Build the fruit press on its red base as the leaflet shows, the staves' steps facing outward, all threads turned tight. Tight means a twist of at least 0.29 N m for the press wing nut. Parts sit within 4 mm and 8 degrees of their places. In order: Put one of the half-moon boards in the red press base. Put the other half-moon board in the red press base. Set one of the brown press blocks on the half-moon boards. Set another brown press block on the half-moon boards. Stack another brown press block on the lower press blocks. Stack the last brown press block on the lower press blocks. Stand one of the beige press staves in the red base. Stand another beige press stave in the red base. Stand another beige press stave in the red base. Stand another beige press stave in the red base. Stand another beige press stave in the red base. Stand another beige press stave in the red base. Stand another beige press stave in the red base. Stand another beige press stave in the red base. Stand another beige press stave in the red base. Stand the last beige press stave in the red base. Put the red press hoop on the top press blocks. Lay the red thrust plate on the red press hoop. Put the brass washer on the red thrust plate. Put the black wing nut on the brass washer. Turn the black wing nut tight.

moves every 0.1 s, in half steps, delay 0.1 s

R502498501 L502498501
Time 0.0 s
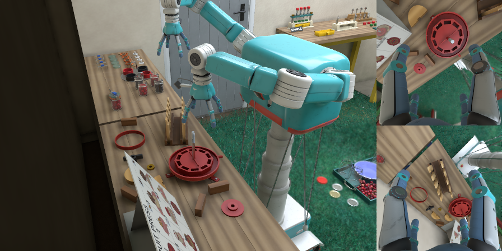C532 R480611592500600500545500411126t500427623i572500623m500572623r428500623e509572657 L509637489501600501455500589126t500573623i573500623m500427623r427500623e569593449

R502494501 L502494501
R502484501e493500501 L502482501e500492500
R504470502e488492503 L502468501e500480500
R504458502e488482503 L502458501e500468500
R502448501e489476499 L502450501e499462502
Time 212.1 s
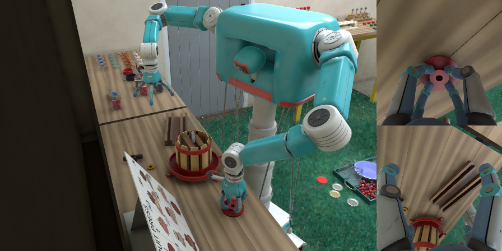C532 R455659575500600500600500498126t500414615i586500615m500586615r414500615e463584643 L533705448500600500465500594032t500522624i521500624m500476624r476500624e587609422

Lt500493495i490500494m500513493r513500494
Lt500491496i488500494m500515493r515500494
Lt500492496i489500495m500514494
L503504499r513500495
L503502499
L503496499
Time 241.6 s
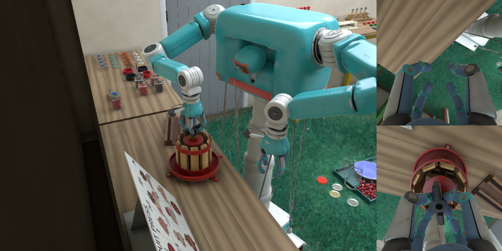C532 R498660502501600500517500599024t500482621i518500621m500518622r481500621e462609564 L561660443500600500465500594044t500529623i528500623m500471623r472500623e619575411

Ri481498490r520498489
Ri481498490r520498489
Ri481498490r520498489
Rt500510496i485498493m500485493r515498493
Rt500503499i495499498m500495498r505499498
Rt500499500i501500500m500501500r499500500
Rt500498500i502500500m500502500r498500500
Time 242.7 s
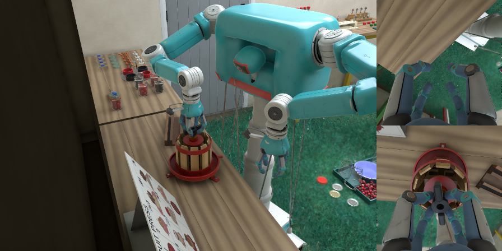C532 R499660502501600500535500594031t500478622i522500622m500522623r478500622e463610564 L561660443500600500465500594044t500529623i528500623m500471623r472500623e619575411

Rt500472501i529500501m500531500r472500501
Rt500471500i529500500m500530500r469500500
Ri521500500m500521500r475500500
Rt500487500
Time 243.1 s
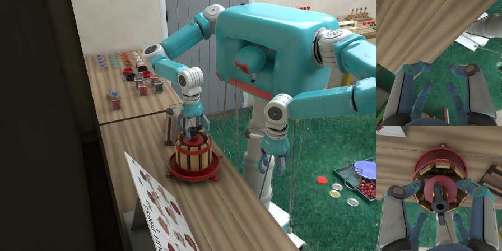C532 R499660502501600500535500594087t500451624i550500623m500551623r453500624e463610564 L561660443500600500465500594044t500529623i528500623m500471623r472500623e619575411

Rt500494500
hold
hold
hold
R497496501
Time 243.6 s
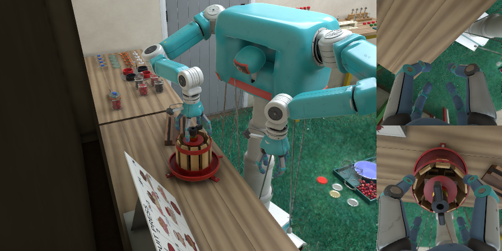C532 R499660502501600500534500594111t500438623i562500623m500562623r437500623e463610564 L561660443500600500465500594044t500529623i528500623m500471623r472500623e619575411

R479492501501500503500
R459486498502498505500
R435488482501488503500
R421494471500480500500
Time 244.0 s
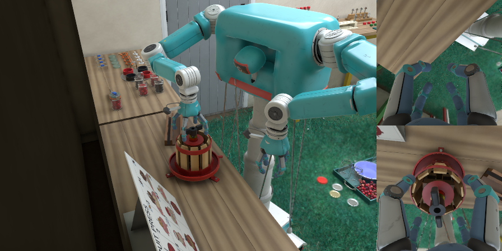C532 R494659502499600500534500594112t500437623i562500623m500562623r437500623e461608565 L561660443500600500465500594044t500529623i528500623m500471623r472500623e619575411

R418498485500476500500
R426496511499474502500
R454496540500472500500
R485498559500474500500
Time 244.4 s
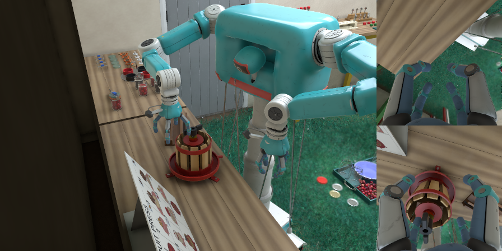C532 R477659499499600501517500598112t500437623i562500623m500562623r436500623e458604568 L561660443500600500465500594044t500529623i528500623m500471623r472500623e619575411

R522500555500474500500r503500501
R552500539500474500500
R571500505500472500500r501500500
R574498471500474500500
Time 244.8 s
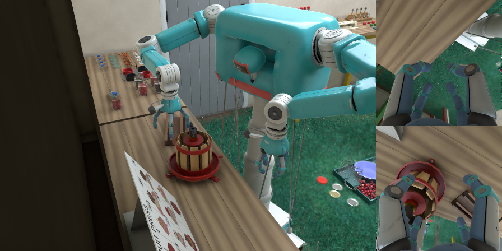C532 R480659509499600500498500600112t500437623i562500623m500562623r439500624e455604576 L561660443500600500465500594044t500529623i528500623m500471623r472500623e619575411

R556498438500474500500r497500499
R530500419500474500500
R493498417500474500500r496500499
R461498430500474500500r497500499
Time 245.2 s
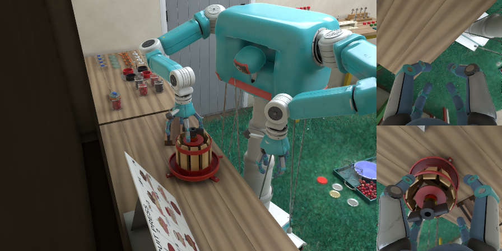C532 R491659500499600500480499598112t500437623i562500623m500562623r440500624e461604563 L561659443500600500465500594044t500529623i528500623m500471623r472500623e619575411

R439498462499476502500
R433498496499476502500
R447498532498474499500r504500501
R475498557498474499500r505500501e470508557
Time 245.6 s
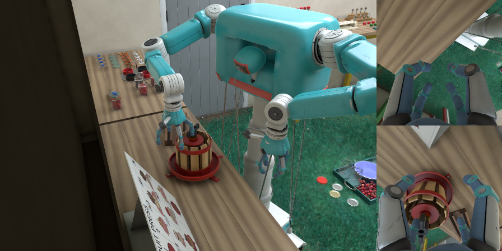C532 R482659489499600501462499592112t500437623i562500623m500562623r433500622e463601558 L561660443500600500465500594044t500529623i528500623m500471623r472500623e619575411

R513498562500474500500r505500502e477508547
R548498552502474501500r503500501e489506528
R574498522500472500500
R585500490500472500500r498500500
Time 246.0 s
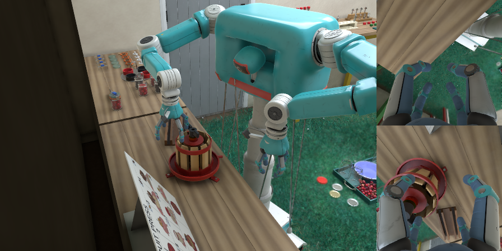C532 R481659500499600501443499582112t500437623i562500623m500562623r441500624e458602567 L561659443500600500465500594044t500529623i528500623m500471623r472500623e619575411

R573500455500474500500
R550500429500476500500r496500499
R514498420500476500500r496500499
R482498427500474500500
